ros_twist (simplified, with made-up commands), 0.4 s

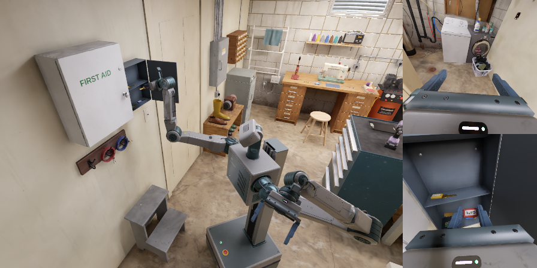R 548 -596 1521, 50 -82 -28, -85 -53 1, 35. L 328 515 1378, 81 45 -38, 52 -84 11, 110. Camera 694 828 2051, -29 -78 -56, -94 35 0

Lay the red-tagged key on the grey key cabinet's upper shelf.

right_twist: {linear: {x: -0.012, y: -0.017, z: 0.064}, angular: {x: 0.04, y: 0.01, z: -0.06}}
right_gripper: {position: 0.000}
left_twist: {linear: {x: 0.000, y: 0.001, z: 0.000}, angular: {x: 0.00, y: 0.00, z: 0.00}}
left_gripper: {position: 0.110}
